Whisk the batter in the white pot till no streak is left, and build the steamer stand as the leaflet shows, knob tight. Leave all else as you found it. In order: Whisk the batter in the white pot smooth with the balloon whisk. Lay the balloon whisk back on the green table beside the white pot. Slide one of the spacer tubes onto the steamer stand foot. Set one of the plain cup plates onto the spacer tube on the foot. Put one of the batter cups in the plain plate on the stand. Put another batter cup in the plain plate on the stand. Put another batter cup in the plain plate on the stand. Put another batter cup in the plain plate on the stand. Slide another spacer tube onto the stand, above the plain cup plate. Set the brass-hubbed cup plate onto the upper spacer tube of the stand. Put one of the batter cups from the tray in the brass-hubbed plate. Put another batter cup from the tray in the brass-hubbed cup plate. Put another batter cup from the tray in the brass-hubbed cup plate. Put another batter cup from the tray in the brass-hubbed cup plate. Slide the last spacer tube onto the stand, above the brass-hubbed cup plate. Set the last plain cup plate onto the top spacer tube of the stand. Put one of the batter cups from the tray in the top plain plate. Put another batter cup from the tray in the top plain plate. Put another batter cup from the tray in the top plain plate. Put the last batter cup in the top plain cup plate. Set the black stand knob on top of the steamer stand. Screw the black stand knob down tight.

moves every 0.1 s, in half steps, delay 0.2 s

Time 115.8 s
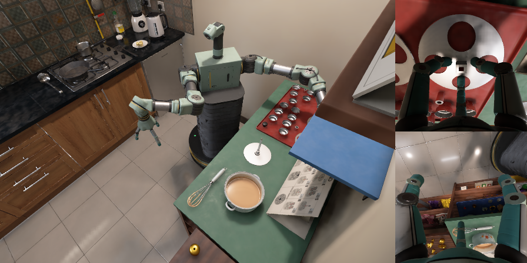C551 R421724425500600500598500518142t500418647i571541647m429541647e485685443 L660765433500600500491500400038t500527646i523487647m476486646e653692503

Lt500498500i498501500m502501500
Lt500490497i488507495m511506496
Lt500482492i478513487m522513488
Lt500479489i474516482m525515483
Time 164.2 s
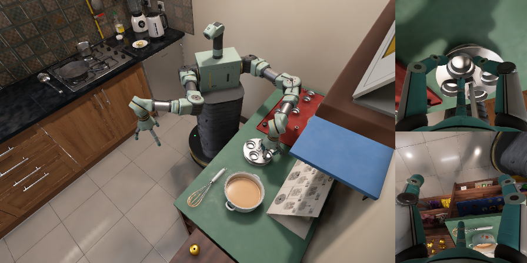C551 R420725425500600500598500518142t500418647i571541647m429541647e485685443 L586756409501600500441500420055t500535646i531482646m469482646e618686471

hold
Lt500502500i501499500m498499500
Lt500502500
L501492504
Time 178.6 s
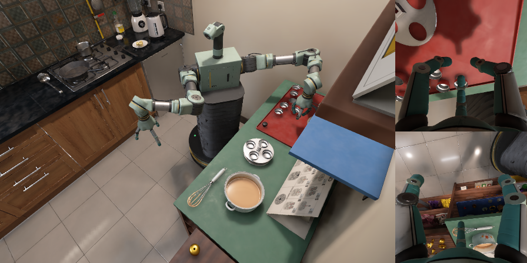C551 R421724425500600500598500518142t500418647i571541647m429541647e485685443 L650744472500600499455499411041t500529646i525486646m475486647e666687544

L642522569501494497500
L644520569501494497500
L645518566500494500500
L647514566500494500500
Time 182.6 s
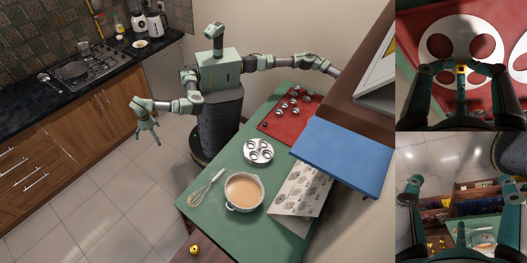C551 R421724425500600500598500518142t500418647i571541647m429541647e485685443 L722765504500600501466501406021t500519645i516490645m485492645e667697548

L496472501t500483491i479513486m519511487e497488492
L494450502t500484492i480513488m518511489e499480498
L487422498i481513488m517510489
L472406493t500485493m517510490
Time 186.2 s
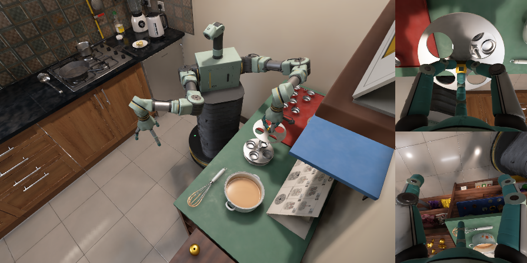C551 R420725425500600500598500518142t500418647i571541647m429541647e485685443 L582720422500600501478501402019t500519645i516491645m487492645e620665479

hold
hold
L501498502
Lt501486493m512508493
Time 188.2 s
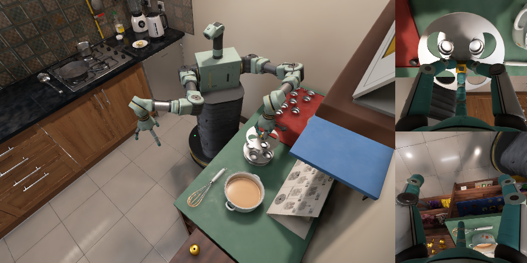C551 R420725425500600500598500518142t500418647i571541647m429541647e485685443 L576726418500600499480500402019t500519645i516491645m487493645e617669475

L501542502
L501550504
L501562502t501485493i484514489m511507494
L501570502
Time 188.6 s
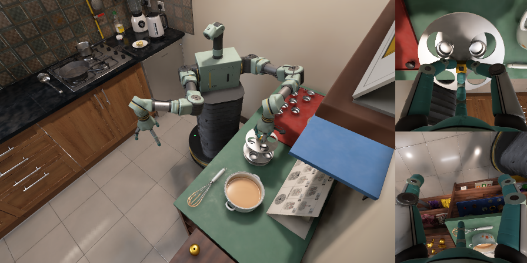C551 R420725425500600500598500518142t500418647i571541647m429541647e485685443 L575732418500600500480500402019t500519645i516491645m487493645e618673475

L501564502
L501548504
L501528502
hold
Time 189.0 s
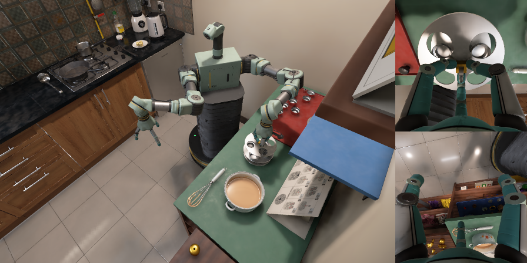C551 R420725425500600500598500518142t500418647i571541647m429541647e485685443 L575742418500600500480500402019t500519646i516491645m486493645e619679473

hold
hold
hold
Lt501489495i488510493m508505496
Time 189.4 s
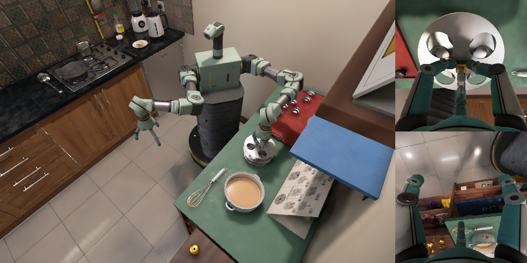C551 R420725425500600500598500518142t500418647i571541647m429541647e485685443 L576745418500600500480500402019t500519646i516491645m486493645e619680473

Lt500496499i496504498m503502499
Lt500501500i501500500m499500500
Lt500502500i502499500m498499500
Lt500503500i503499500m497498500
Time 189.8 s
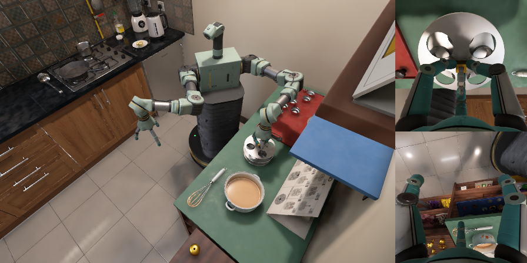C551 R420725425500600500598500518142t500418647i571541647m429541647e485685443 L576745418500600500480500402021t500520646i517491645m486492645e619680473

Lt500504500i503499500m497498500
L501498504t500507500i506497500m493495500
Lt500505500i505497501m493495501
Li504497501m494496501
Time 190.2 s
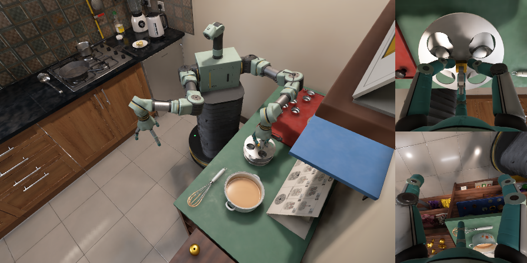C551 R420725425500600500598500518142t500418647i571541647m429541647e485685443 L576745418500600499480499402028t500524646i520489646m482490645e619680473

hold
L499496503t500501500
L499488503
L499472503m499499500
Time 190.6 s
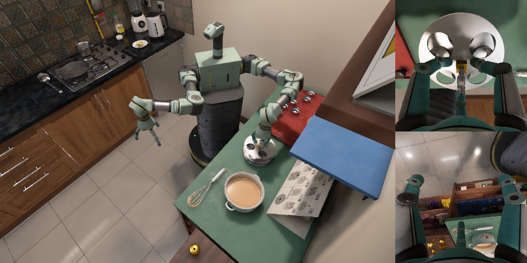C551 R420725425500600500598500518142t500418647i571541647m429541647e485685443 L576745418500600499480499402040t500528646i524486646m476486646e620680473

L499444504
L501418504499500498500t500504500i505497500m495497500
L504394511t500513500i512493500m488494500
L511382519t500513500i512493500m488494500
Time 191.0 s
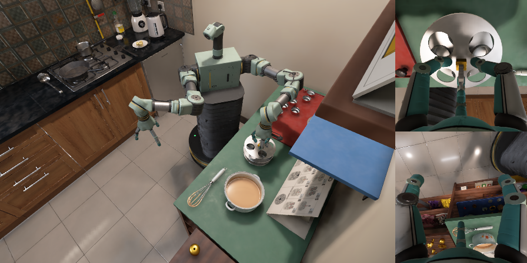C551 R420725425500600500598500518142t500418647i571541647m429541647e485685443 L575741418501600499480499402042t500529646i525486647m475485646e619676474

L529400551
L552428583
L568464611m499499500
L579488624501500502500
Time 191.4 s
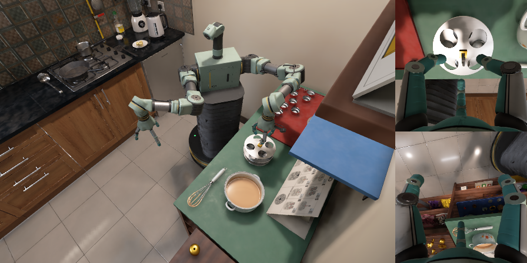C551 R420725425500600500598500518142t500418647i571541647m429541647e485685443 L577725421501600499480499402068t500542646i536479647m463479646e622667479

L581508630
L580522631
L580534631
L577540629
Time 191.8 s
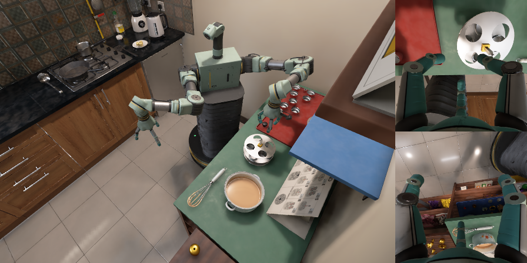C551 R420724425500600500598500518142t500418647i571541647m429541647e485685443 L589723439501600499480499402069t500543646i537479647m463479646e638667493

L576544628
L576548626
L575552624
L575554624
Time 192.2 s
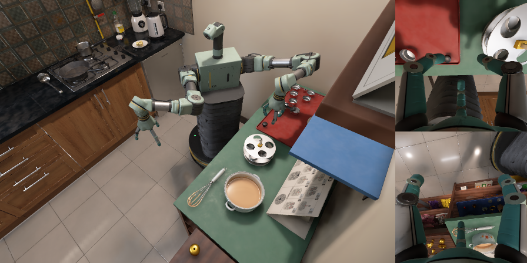C551 R420724425500600500598500518142t500418647i571541647m429541647e485685443 L601729457501600499480499402069t500543646i537479647m463479646e653673509

L574556622
L574558622
L572560621
L571558619
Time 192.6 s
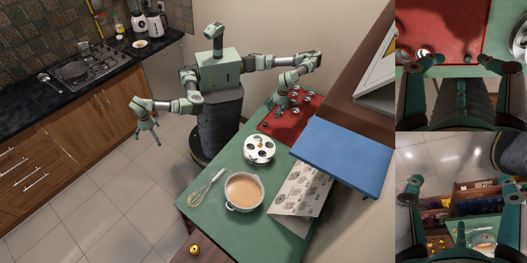C551 R421724425500600500598500518142t500418647i571541647m429541647e485685443 L612737475500600499480499402069t500543646i537479647m463479646e663681528

L563554609
L553546593
L537530565502500499500
L520516537
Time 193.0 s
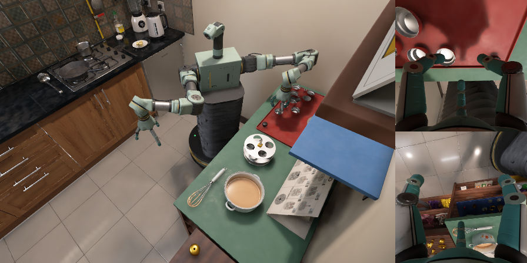C551 R421724425500600500598500518142t500418647i571541647m429541647e485685443 L623746493500600499480499402069t500543646i537479647m463479646e667692550

hold
hold
hold
hold
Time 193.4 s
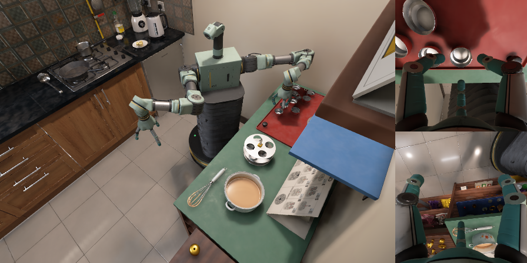C551 R421724425500600500598500518142t500418647i571541647m429541647e485685443 L626750499500600500480500402069t500543646i537479647m463479646e667696556

hold
hold
L496496501
hold
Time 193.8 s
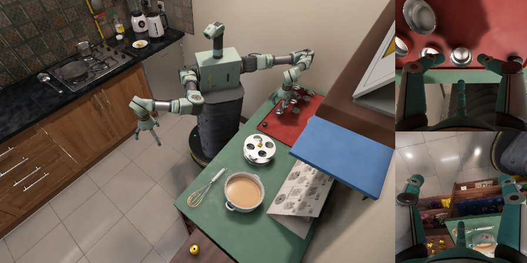C551 R421724425500600500598500518142t500418647i571541647m429541647e485685443 L626750499500600500480500402069t500543646i537479647m463479646e667696556

hold
hold
L498526501
L498552501501498502500
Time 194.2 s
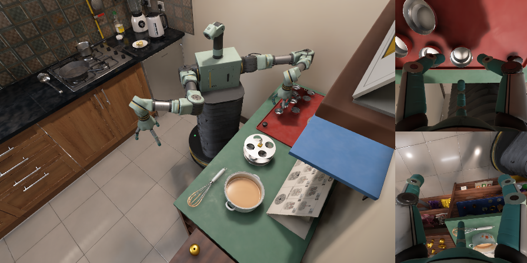C551 R421724425500600500598500518142t500418647i571541647m429541647e485685443 L626750499500600500480500402069t500543646i537479647m463479646e667695556

L498570501
L498566501
L499546503
L499526503
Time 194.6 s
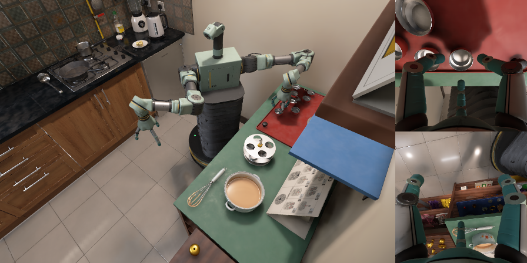C551 R421724425500600500598500518142t500418647i571541647m429541647e485685443 L626757499500600500481500402069t500543646i537479647m463479646e667697555

hold
Lt500496500i496502500m503502500
Lm504502500
Lt500495500i496503500m504502500
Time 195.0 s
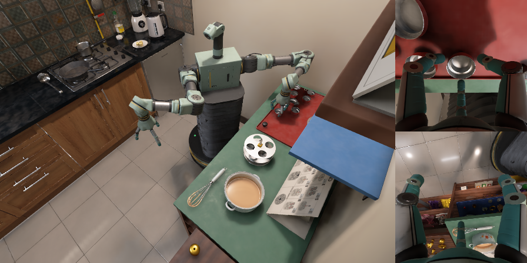C551 R421724425500600500598500518142t500418647i571541647m429541647e485685443 L626761499499600500481500402069t500543646i537479647m463479646e667698556

Lt500496500i496503500m504502500
Lt500496500i496503500m504502500
Lt500499500i499500500m501501500
Lt500495499i493504498m507504498
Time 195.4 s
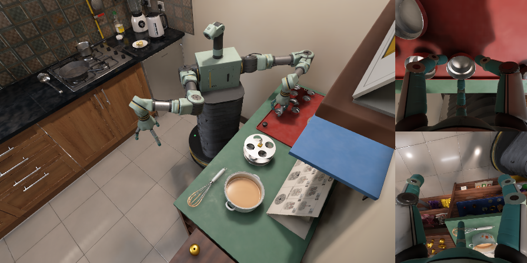C551 R421724425500600500598500518142t500418647i571541647m429541647e485685443 L626762499500600500481500402058t500537646i532482647m468481646e667698556

Lt500489497i486508495m514508496
L498492501t500484495i480511492m519511493
L498474501t500486496i483510494m517510494
L497450499t500488497i484509495m515509495
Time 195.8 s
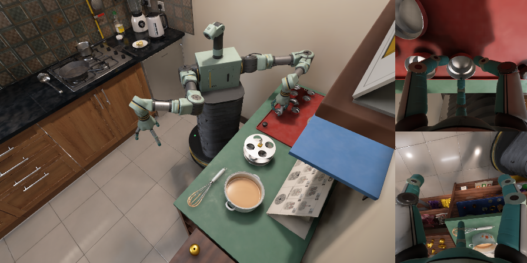C551 R421724425500600500598500518142t500418647i571541647m429541647e485685443 L626762499500600500481500402053t500535646i530483646m470483646e667698556

L495420493t500489497i485508495m514508495
L489400481500502500500t500490497i486508496m513508496
L473400448500504500500i487507496m513507496e496442425
L458410413500506500500t500491497i488507496m512507496e487422383
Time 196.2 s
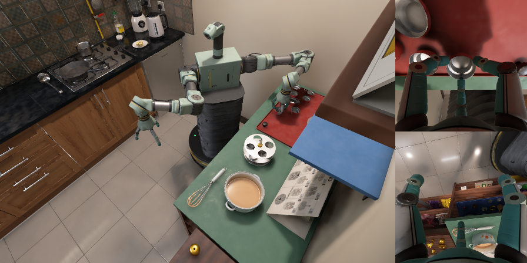C551 R421724425500600500598500518142t500418647i571541647m429541647e485685443 L626755498500600500481500402052t500534646i529483646m470483646e667696555

L446426386500508500500m512506496
L438436369500508500500t500491498i489507497
L433442363500508500500
L432446361500508500500
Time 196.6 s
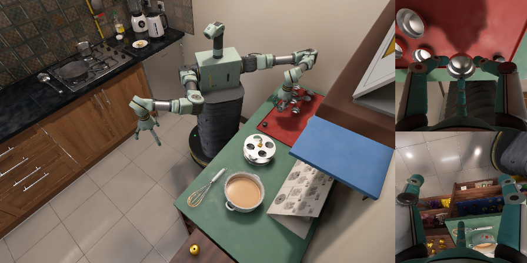C551 R421724425500600500598500518142t500418647i571541647m429541647e485685443 L621742486500600500478500402052t500534646i530483646m470483646e665685537

L432448359498508501500
L432450359498508501500i488506496m510507497
L432452359498508501500t500492497
L432452359498508501500t500492498i489506497
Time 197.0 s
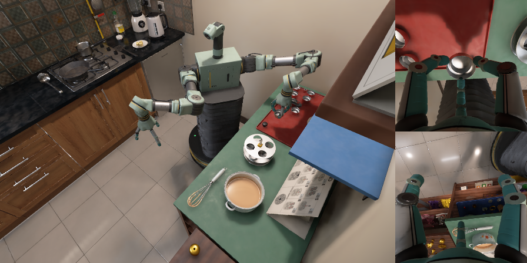C551 R421724425500600500598500518142t500418647i571541647m429541647e485685443 L611734465500600501474500403052t500534646i530483646m471483646e656676515

L432452359498508501500m510506497
L432452359498508501500t500491498
L433454358497508499500
L435460362497508499500
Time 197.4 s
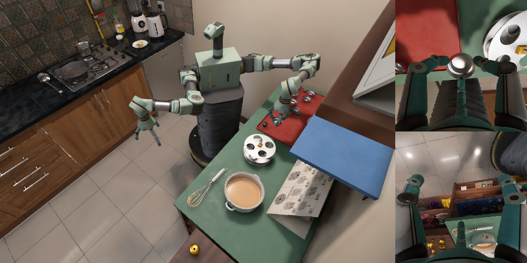C551 R421725425500600500598500518142t500418647i571541647m429541647e485685443 L601727443499600501470500405053t500535646i530483646m470483646e643670497

L445492384
L457530411
L474564446498502501500
L488576472
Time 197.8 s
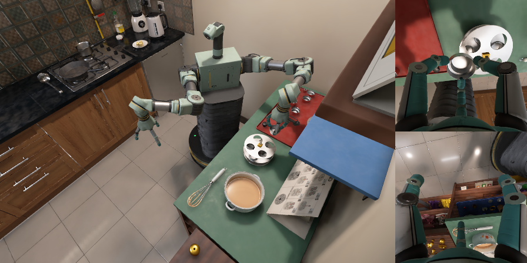C551 R420725425500600500598500518142t500418647i571541647m429541647e485685443 L592723423500600501467500406053t500535646i530483646m470483646e627668483

L495558491
L500534500t500492498i490505497m509505497
hold
hold
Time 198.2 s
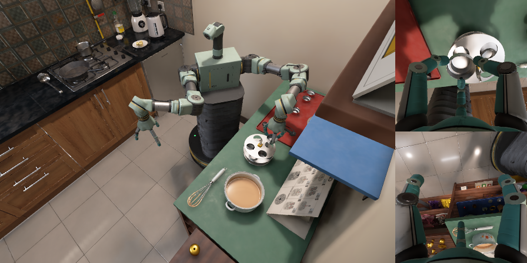C551 R420725425500600500598500518142t500418647i571541647m429541647e485685443 L590733418499600500466500406053t500535646i530483646m470483646e626674479

hold
hold
hold
hold
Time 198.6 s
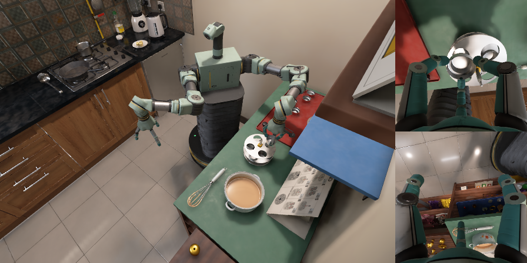C551 R420725425500600500598500518142t500418647i571541647m429541647e485685443 L590734418499600500466500406053t500534646i530483646m470483646e626674479

hold
L501498504
hold
hold
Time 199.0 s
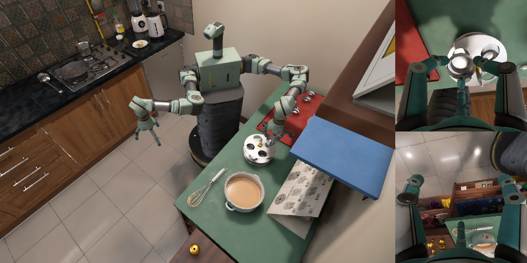C551 R420725425500600500598500518142t500418647i571541647m429541647e485685443 L590734418499600500466500406053t500534646i530483646m470483646e626674479

L499506504
L499514504
L499526504i491507497m510505497
L499532504
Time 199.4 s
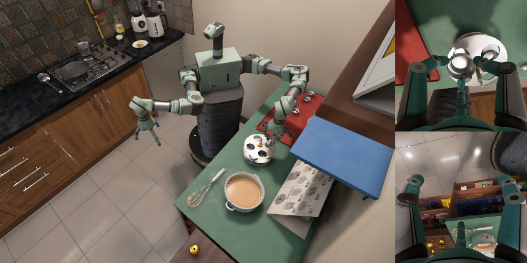C551 R420725425500600500598500518142t500418647i571541647m429541647e485685443 L590735418499600500466500406053t500534646i530483646m470483646e627675479

L499534504
L499534504
L499532503
L499528503
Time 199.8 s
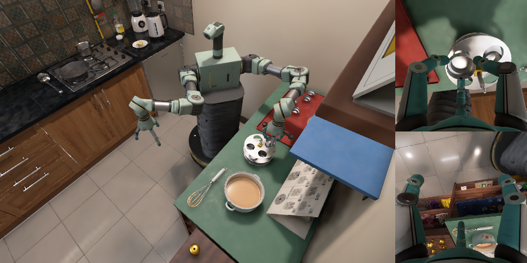C551 R420725425500600500598500518142t500418647i571541647m429541647e485685443 L590740418499600500466500406053t500535646i530483646m470483646e627678479

hold
hold
L501502502
hold
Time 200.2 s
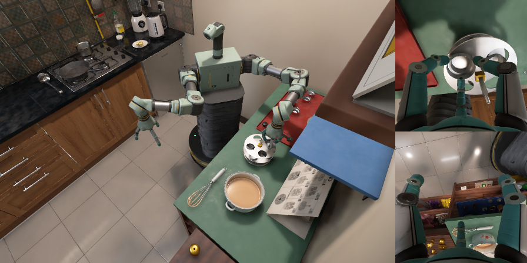C551 R420725425500600500598500518142t500418647i571541647m429541647e485685443 L590744419499600500466500406053t500535646i530484646m470483646e628680479

Li490505497m509506497
hold
Lt500494498i492504498m507505498
Lt500498499i498502499m503501499
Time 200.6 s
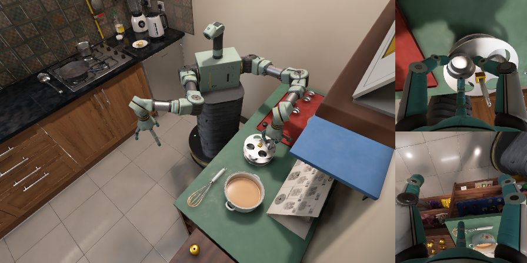C551 R420725425500600500598500518142t500418647i571541647m429541647e485685443 L590744418499600500466500406053t500535646i530483646m470483646e628680479

Lt500501500i501500500m500499500
Lt500502500i502499500m498499500
Lt500503500i503499500m497498500
hold
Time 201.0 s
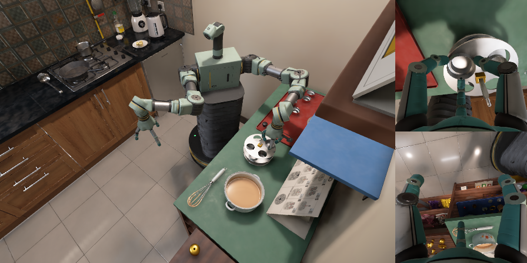C551 R420725425500600500598500518142t500418647i571541647m429541647e485685443 L590744418499600500466500406055t500536646i531483646m469482646e628680478

Lt500502500i502499500
Li501499500
L499496503i501499500m499500500
L499486503t500501500i501499500
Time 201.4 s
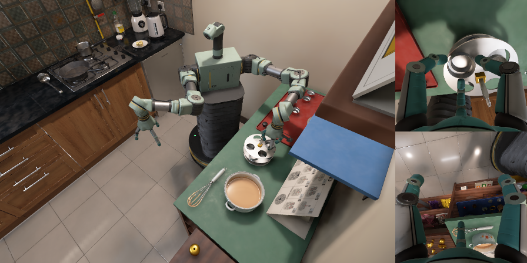C551 R420725425500600500598500518142t500418647i571541647m429541647e485685443 L590744418499600500466500406061t500539646i534482646m467481646e628680479

L499472503
L499440503
L500412506t500503500i503498500m497498500
L510392516500498500500
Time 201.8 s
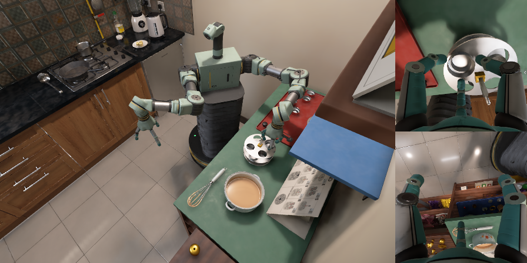C551 R420725425500600500598500518142t500418647i571541647m429541647e485685443 L590742418499600500466499406063t500540646i535481646m466481646e627678479

L523390534500494500500
L550420563500488500500
L574456592502480499500
L592490613502476499500
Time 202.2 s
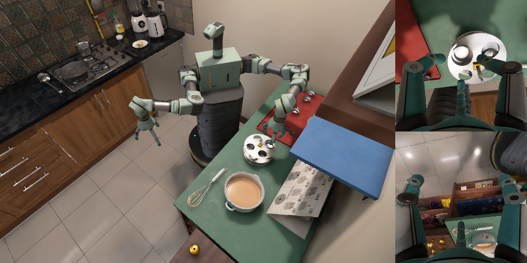C551 R420725425500600500598500518142t500418647i571541647m429541647e485685443 L591728420499600500467499406068t500542646i537479646m464479646e629669483

L601508625502474499500
L602516629500474500500
L602520629500476500500
L600524628500476500500
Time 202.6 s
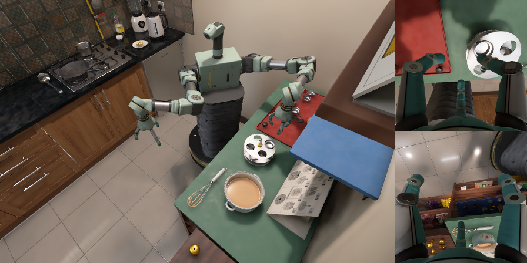C551 R420725425500600500598500518142t500418647i571541647m429541647e485685443 L604726436500600500478500402069t500542646i537479646m463479646e644670498

L600526628502476499500
L600528628502476499500
L600528628502476499500
L600530628502478499500
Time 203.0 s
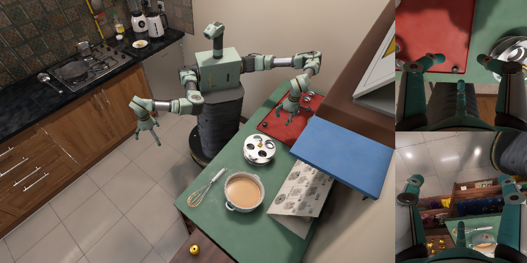C551 R421724425500600500598500518142t500418647i571541647m429541647e485685443 L620729455500600500491500400069t500542646i537479646m463479646e658675518

L598530628502478499500
L597530626502478499500
L597530626500478500500
L597532626499478498500
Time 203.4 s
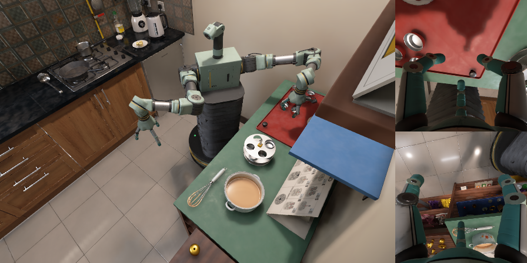C551 R421724425500600500598500518142t500418647i571541647m429541647e485685443 L635734474500600500503500400069t500542646i537479646m463479646e665684540

L595532625499478498500
L587530615501480497500
L572524599502482499500
L548516568
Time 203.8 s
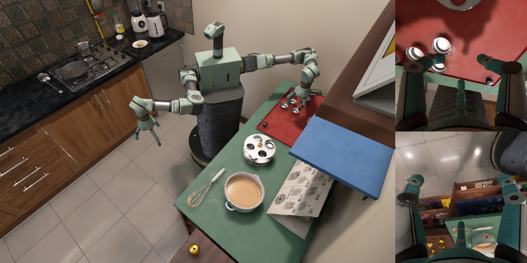C551 R421724425500600500598500518142t500418647i571541647m429541647e485685443 L650739492500600499514499401069t500542646i537479646m463479646e667697561

L527508539
hold
hold
hold
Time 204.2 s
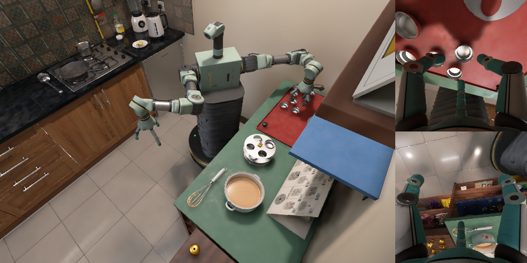C551 R421724425500600500598500518142t500418647i571541647m429541647e485685443 L657742502500600500520500402069t500542646i537479646m463479646e665703569

hold
hold
hold
L496494501
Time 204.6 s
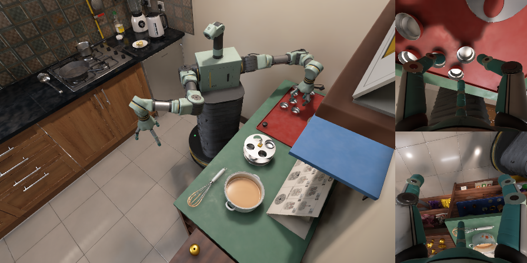C551 R421724425500600500598500518142t500418647i571541647m429541647e485685443 L658742503500600500520500402069t500542646i537479646m463479646e665703569

L494494500
hold
hold
hold
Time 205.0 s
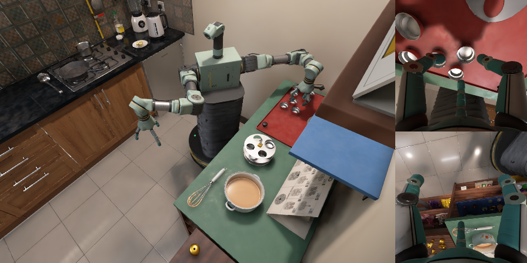C551 R421724425500600500598500518142t500418647i571541647m429541647e485685443 L658742502500600500520500402069t500542646i537479646m463479646e666703569

hold
B503497500
B510488500
B521475499
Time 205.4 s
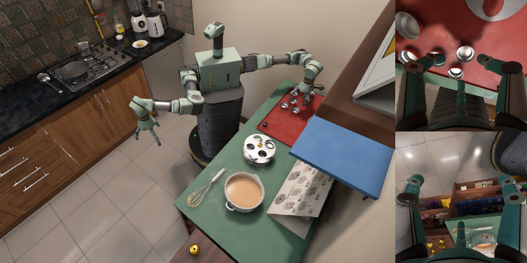C551 R421724425500600500598500518142t500418647i571541647m429541647e485685443 L657742502500600500520500402069t500542646i537479646m463479646e665703569

B530464498
B534458498
B533460498
L502498506 B527467499
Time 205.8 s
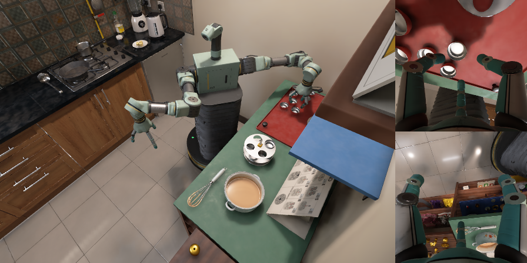C551 R412724415500600500598500517142t500418647i571541647m429541647e473685430 L649742492500600500520500402069t500542646i537479646m463479646e655702555

B517480499
hold
hold
hold
